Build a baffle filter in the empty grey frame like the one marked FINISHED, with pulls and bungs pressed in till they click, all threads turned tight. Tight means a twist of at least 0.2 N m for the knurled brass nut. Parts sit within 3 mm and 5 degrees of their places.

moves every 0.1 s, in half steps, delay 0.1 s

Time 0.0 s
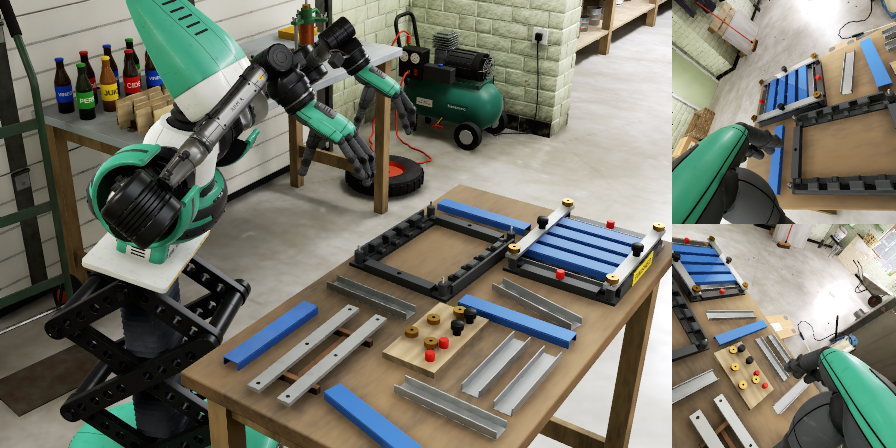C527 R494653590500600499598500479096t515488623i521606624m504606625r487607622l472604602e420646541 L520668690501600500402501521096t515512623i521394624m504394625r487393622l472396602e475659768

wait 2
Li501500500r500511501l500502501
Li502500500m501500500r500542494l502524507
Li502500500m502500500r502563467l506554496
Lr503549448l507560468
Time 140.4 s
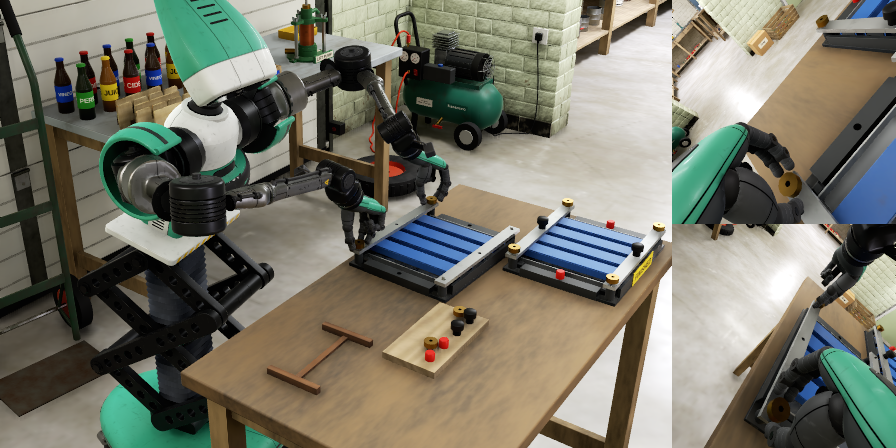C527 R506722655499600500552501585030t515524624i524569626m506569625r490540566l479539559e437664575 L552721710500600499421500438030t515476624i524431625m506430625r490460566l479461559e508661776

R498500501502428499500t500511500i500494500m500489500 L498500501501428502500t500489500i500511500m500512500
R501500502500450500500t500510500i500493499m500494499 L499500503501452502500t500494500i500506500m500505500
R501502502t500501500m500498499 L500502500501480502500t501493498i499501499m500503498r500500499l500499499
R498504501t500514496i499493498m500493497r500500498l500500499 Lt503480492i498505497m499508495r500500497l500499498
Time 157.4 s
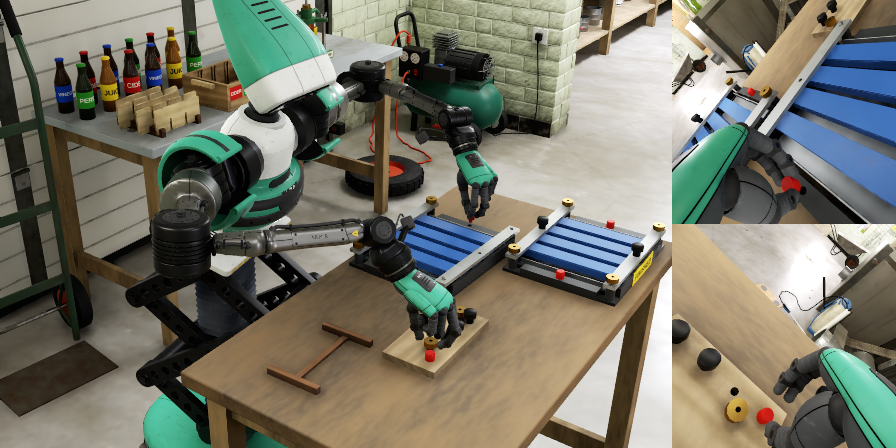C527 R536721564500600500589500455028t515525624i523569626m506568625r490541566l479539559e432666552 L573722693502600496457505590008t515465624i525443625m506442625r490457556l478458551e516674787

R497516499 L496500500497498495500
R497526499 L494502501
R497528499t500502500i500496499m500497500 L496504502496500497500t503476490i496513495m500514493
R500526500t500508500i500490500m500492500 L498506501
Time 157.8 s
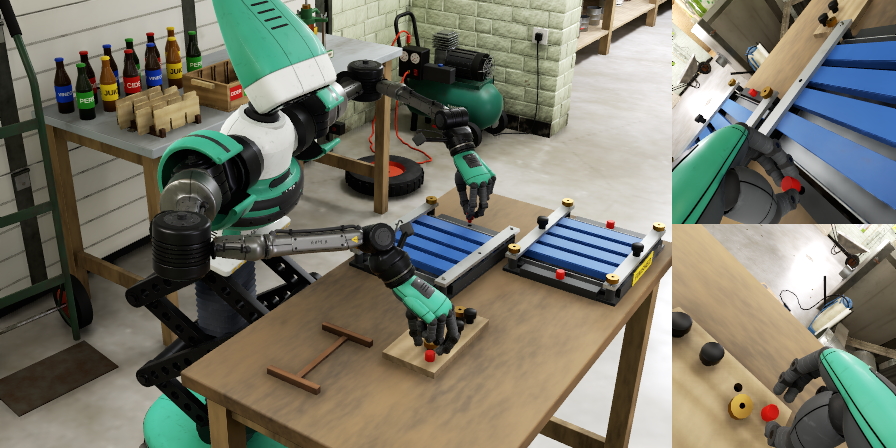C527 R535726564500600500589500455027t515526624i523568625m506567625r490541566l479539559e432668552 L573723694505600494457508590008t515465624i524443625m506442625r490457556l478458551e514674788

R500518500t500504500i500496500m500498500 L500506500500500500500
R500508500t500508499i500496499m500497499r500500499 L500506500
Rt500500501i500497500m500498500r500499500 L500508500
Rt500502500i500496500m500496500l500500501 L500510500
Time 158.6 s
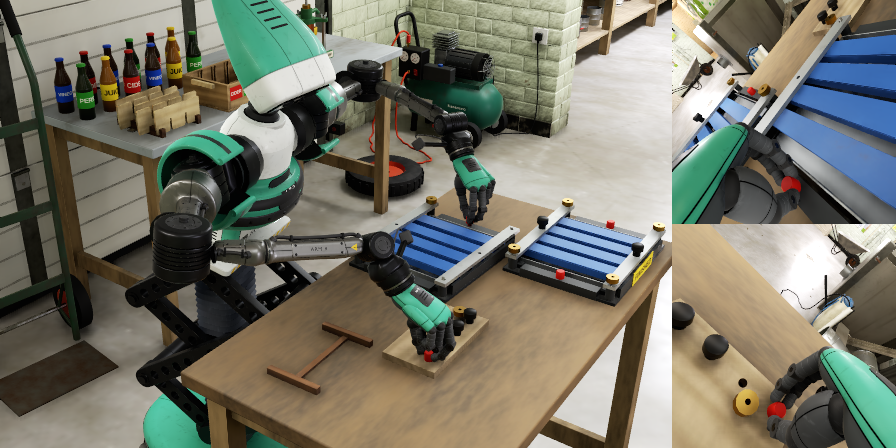C527 R535729563500600500589500455011t516534624i524559625m506560625r490540565l479539559e432669552 L573725693506600493457508590008t515465624i524442625m507442625r490457556l478458551e514674788

Ri497488495m499488494r500500497l501500497
Ri497487495m499487494r500500497
Rr500500497l500500498
R500498500t502525489i498486494r500500497l500500498 L498508501
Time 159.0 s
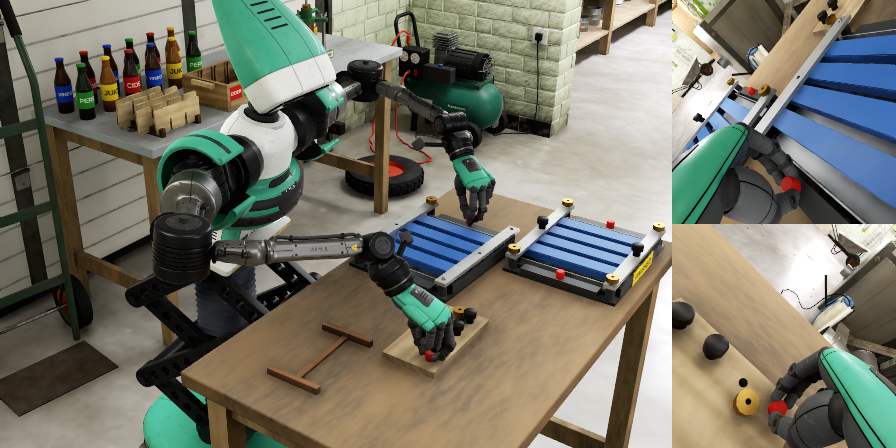C527 R535729564500600500589500455009t516536623i523559625m506560624r491540562l479539556e432669552 L573725693506600493457508590008t515465624i524442625m507442625r490457556l478458551e514674788

R500488500r500500497l500500498 L498516501t502475489i497514494m499515492
R500472504 L498522501
R499452519500502500500m500487494r499501498l500501498 L498524501
R497442538500506500500 L497528504m498514493
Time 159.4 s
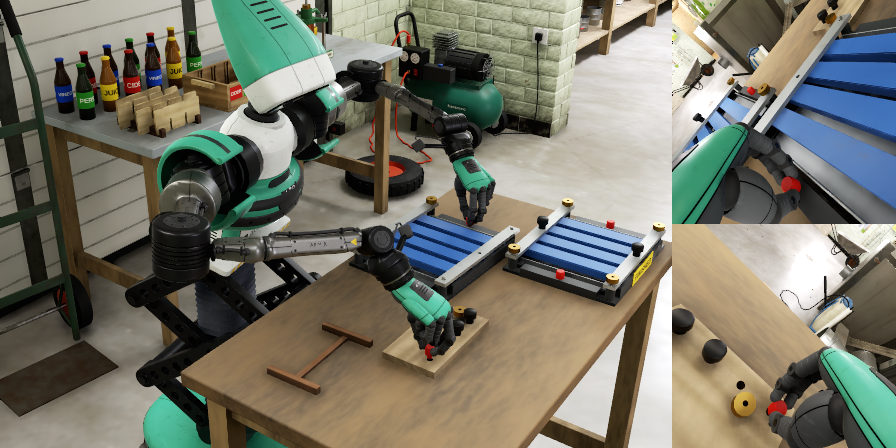C527 R535724564500600500589500455008t515536623i524558625m505560624r491540559l479539554e432668552 L573726693506600493457509590009t515466624i524443625m508442625r490457556l478458551e514674788

R494456571498508501500 L497534504t503472489i497513495m497513494
R493480599498508501500i497486495r500501499l500501498e537478506 L497538504
R494494609500508500500e544476506 L499536503
R492498610500508500500 L501534502
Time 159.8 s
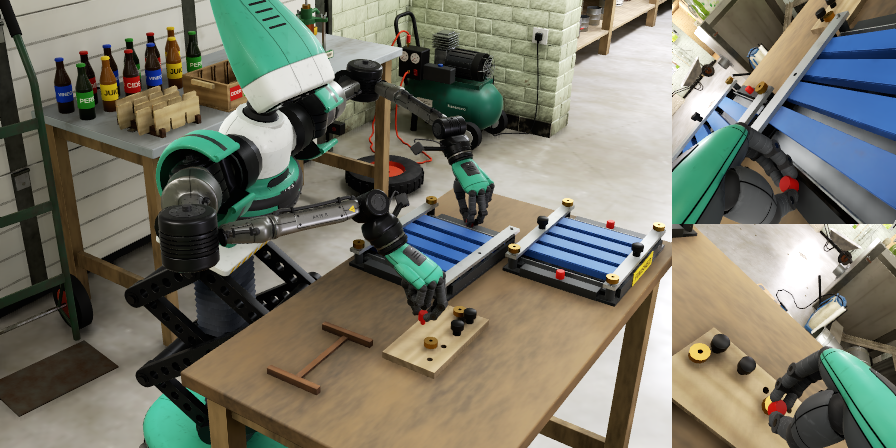C527 R533716584501600499586498449008t515536623i524558625m506560625r490541557l478541551e438663553 L573727693507600493457509590007t514465623i523443625m505442625r490457556l478458551e514674788

R492502610500508500500r500501499l500501500
R494502609500510500500 L501532502
R494504609500510500500e587476533 L501524502
R493502612500508500500i497486494r500501499 L501516502
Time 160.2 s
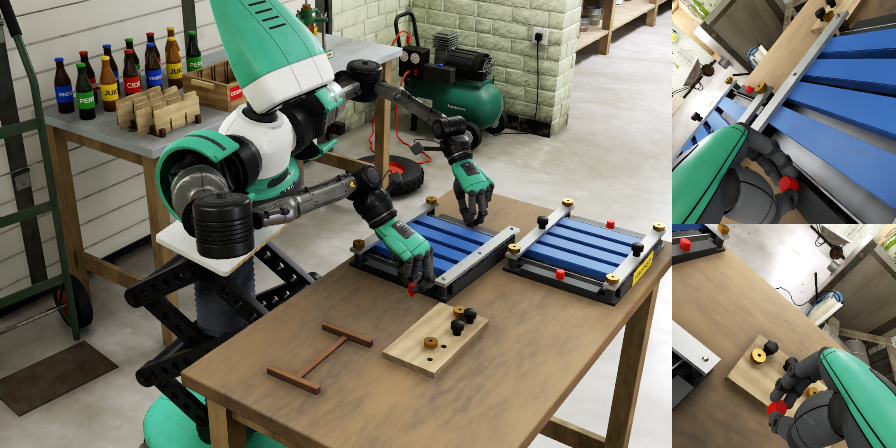C527 R530717608502600498582497443008t515536623i524558625m506560625r490542556l478542551e455659557 L573727693506600493457509590007t514465623i523443625m504442625r490457556l478458551e514674788

R490500611500508500500 L501514502
R490502609500508500500
R493510599500508500500e588490565
R493518582500508500500e574494563
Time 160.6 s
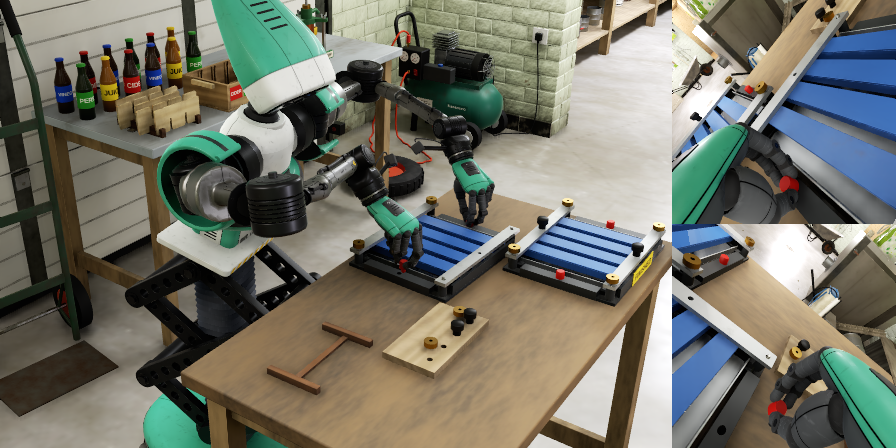C527 R528717629503600498579496439008t515536623i524558625m506560625r490543556l478542551e470657566 L573727693506600493457508590008t514465623i523442625m504442625r490457556l478458551e514674788

R496524549
R499524521
R500518504
hold
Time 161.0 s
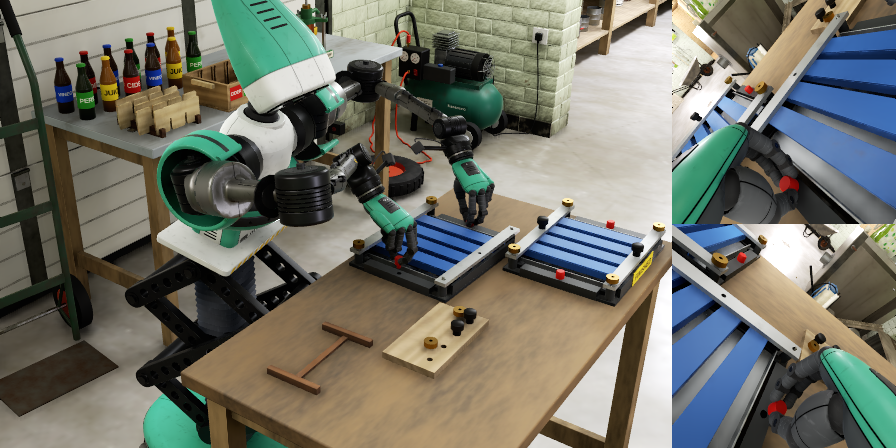C527 R527722638503600498577496437008t515536623i524558625m506560625r490543556l478542551e482657576 L573727693506600493457509590008t514465623i523442625m504442625r490457556l478458551e514674788

hold
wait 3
R504502498
hold
R504500500
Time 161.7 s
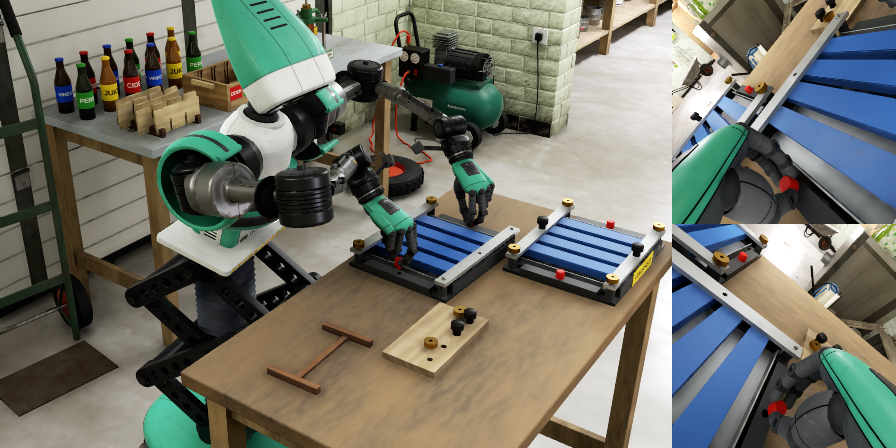C527 R527722638503600498577496437008t515536623i524558625m506560625r490543556l478542551e481657576 L573727693506600493457509590008t514465623i523442625m504442625r490457556l478458551e514674788

hold
hold
R501508502497502499500 L501508502
R501514502495502496500 L501500502
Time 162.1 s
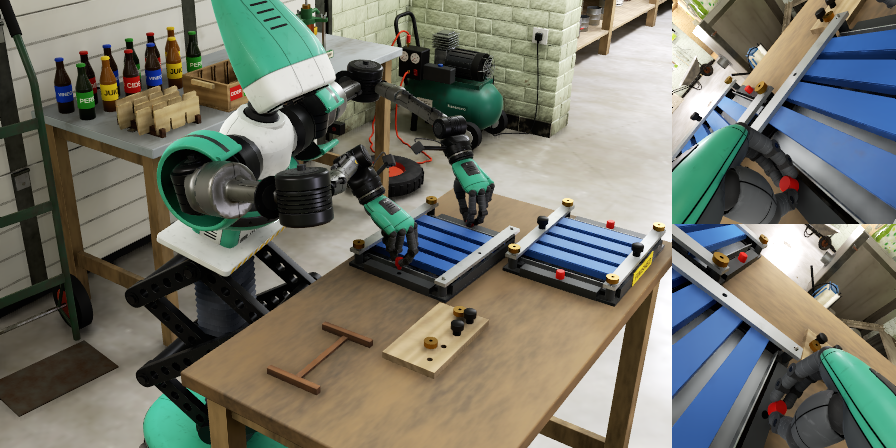C527 R527722638503600498577496437008t515536623i524558625m506560625r490543556l478542551e481657576 L573727693506600493457509590008t514465623i523442625m504442625r490457556l478458551e514674788

R501516502496500497500 L501498502
R500512500 L500496500
R500512500
R498514501 L502496499
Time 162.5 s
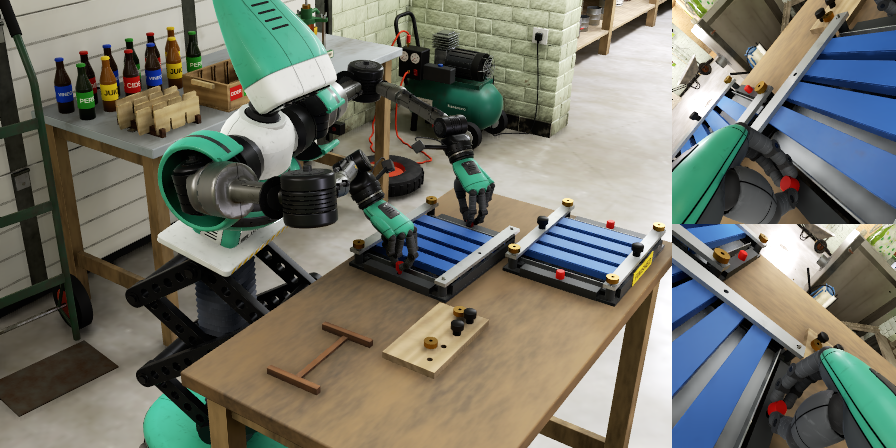C527 R528724638505600495577493436008t515536623i524558625m506560625r490543556l478542551e483658577 L573727694505600494457508590008t514464623i523442625m504441625r490457556l478458551e514674788

R498516501
hold
R499514498
hold
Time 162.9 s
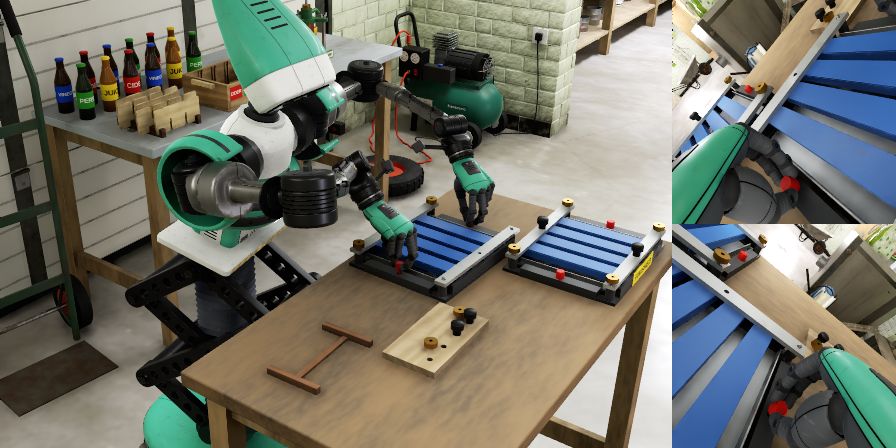C527 R528725638506600495577493436008t515535623i524557625m506560624r490543556l478542551e483659577 L573727694505600494457508590008t514464624i523442625m504441625r490457556l478458551e514674788

R499512498 Lt503481493i498511496m501511495
R499506498 Lt501493498i499504499m500504499
R500498500 Lt500501500i500499500m499500500
R500492500 Li500499500m499499500
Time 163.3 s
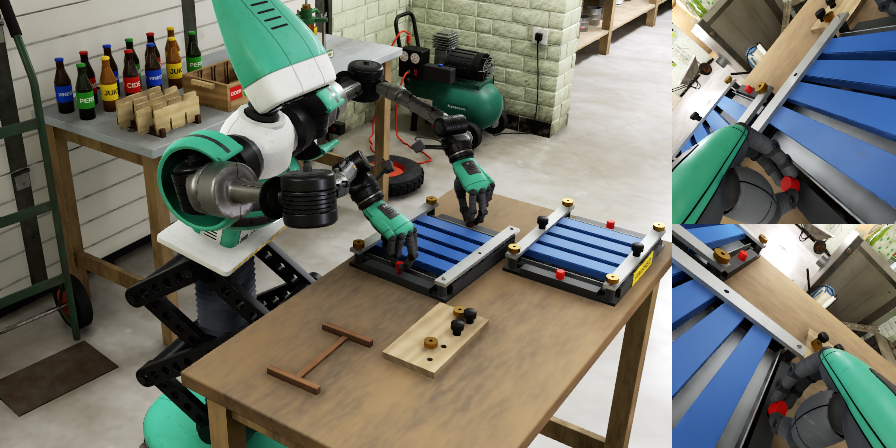C527 R527725638505600495577493436008t515535623i524557625m506560624r490543556l478542551e483659577 L573727694505600494457508590009t514465624i524441626m505441626r490457556l478458551e514674788

R500488500t503525490 Lt500501500i500498500m500498500
Lt500501500i500498500m500497500
Lt500505500i500495500m500494500r500501501l500501501
L498500501t500507500i500494500m501494500r500501502l500500503
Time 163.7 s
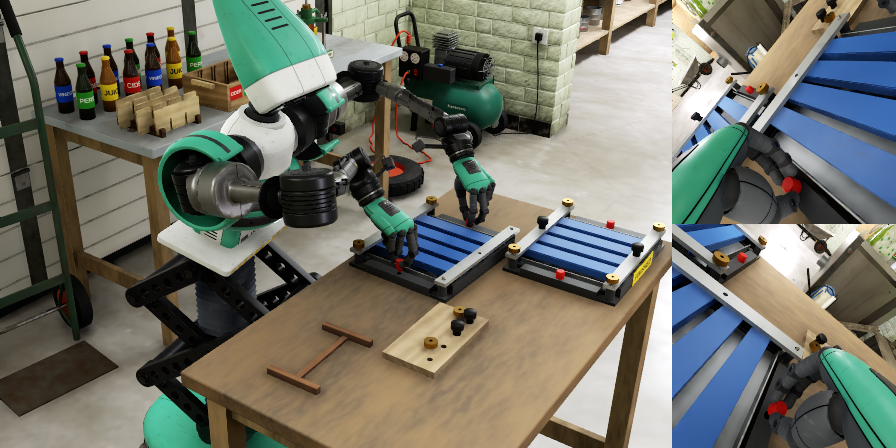C527 R527723638505600495577493436008t515535624i524557625m506560625r490543556l478542551e483658577 L573726694505600494457508590014t514468624i524439626m504439626r490457556l478458551e514674788

Lt501505500m502496500r500502506l500501504
Lr500501504l501503504
Lr500503504l501502505
Lr500502503
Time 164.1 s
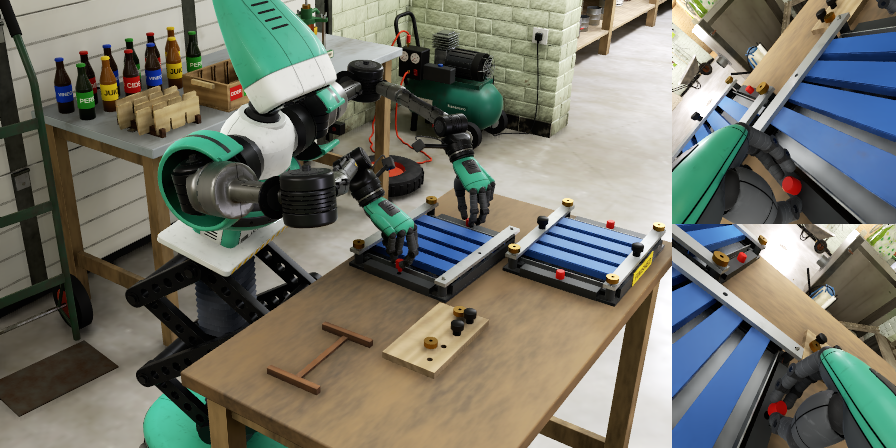C527 R528723638505600495577493436009t515535624i524557625m506560625r490543556l478542551e483658577 L573726694505600494457508590026t515474624i524433626m506433626r490459561l478460555e514674788

Lr500501503
R498498501 L500502500l500500502
R496498500
Lr500499501
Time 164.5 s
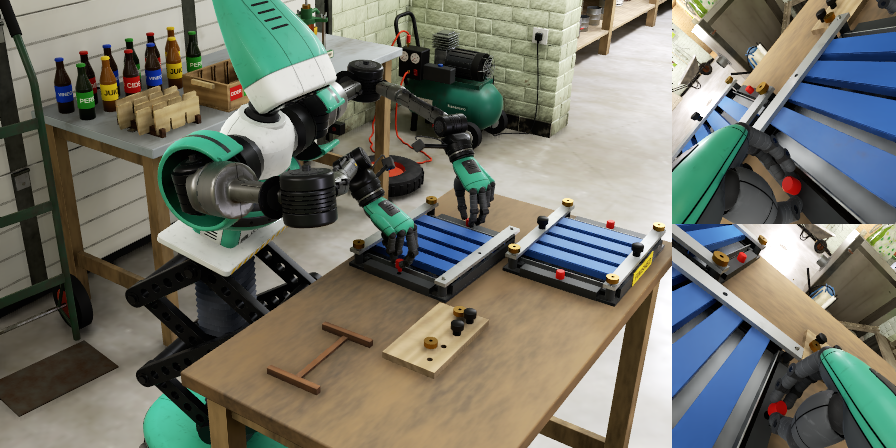C527 R527723638505600495577493436009t515535624i524557625m506560625r490543556l478542551e483658577 L573726694505600494457508590026t515474624i524433626m506433626r490461564l479461559e514674788

Lr500499501
Lr500499501
hold
R500502500 L498496501
R503504501503500501500e499498498 L498488501
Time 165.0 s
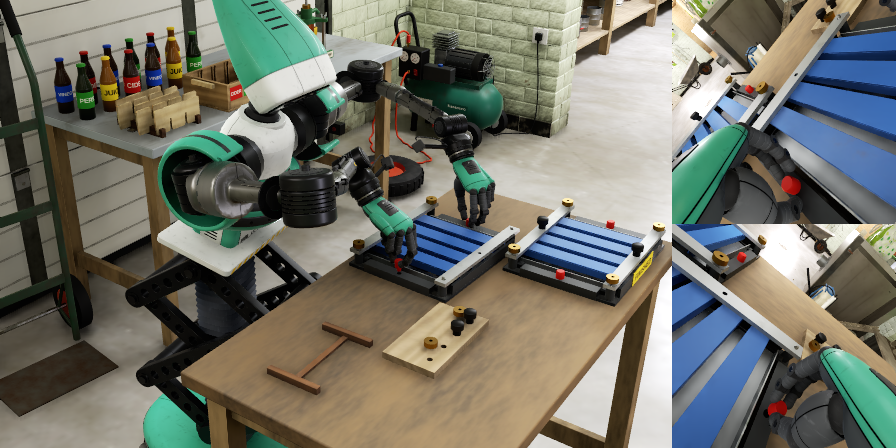C527 R527723638505600495577493436009t515535624i524557625m506560625r490543556l478542551e483658577 L573726694505600494457508590026t515474624i524433626m506433626r490460566l478461560e514674788

R503506501505500502500e496498497 L499472498t500504500i500496499m500496499
R500508500 L499456498
R498510501500500500500 L500444500i500497500
R498514501 L498444501
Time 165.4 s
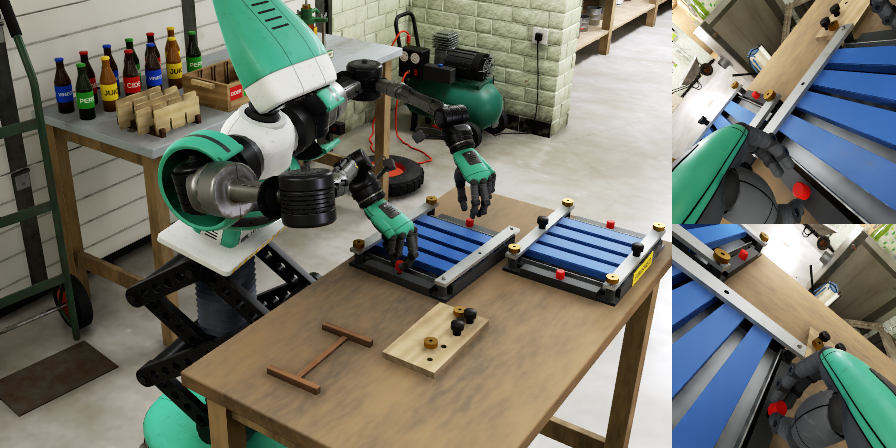C527 R527725638504600497577495436008t515535624i524557625m506560624r490543556l478542551e483658576 L572718694505600494457508590033t515477624i524429625m506429625r490460566l478461560e514673788

R500512500 L500452500
L502468499
L502482499
hold
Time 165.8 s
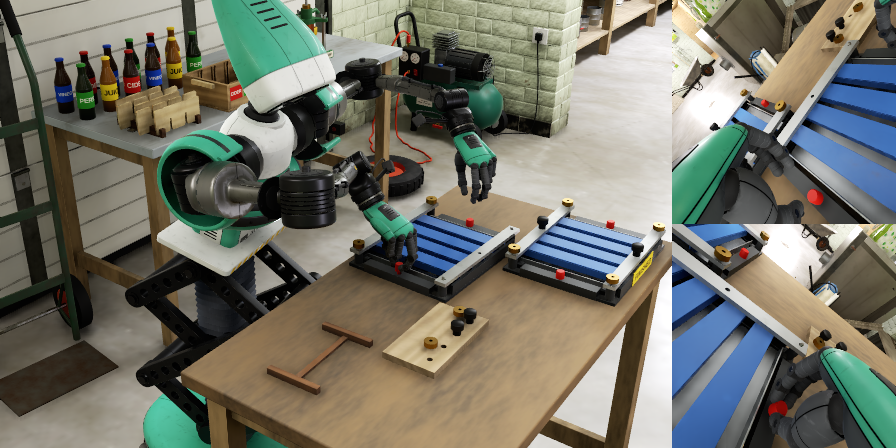C527 R527725638504600497577495436008t515535624i524557625m506560624r490543556l478542551e483659577 L572710694505600494457508590034t515478624i524429625m506429625r490460566l478461560e514673788

hold
hold
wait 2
L504500498
Rt504524490
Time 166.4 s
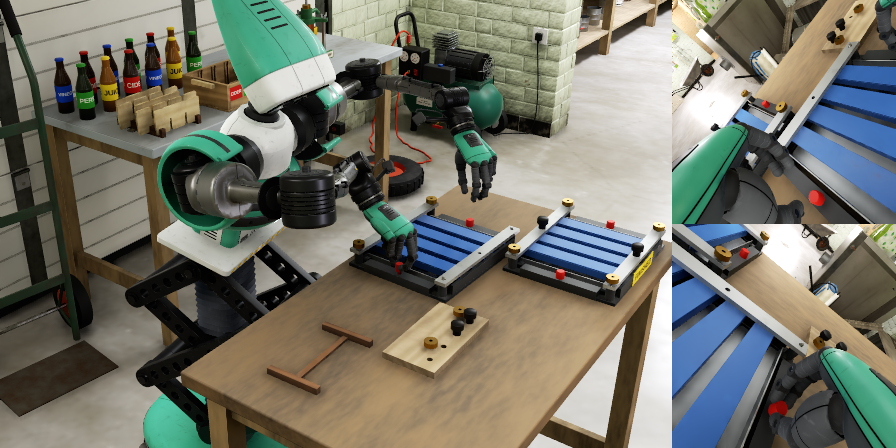C527 R527725638504600497577495436008t515535624i524557625m506560624r490543556l478542551e483659577 L572710694505600494457508590034t515478624i524429625m506429625r490460566l478461560e514673788

hold
hold
R499516498t505525489i497486494
R499522498
R500526500
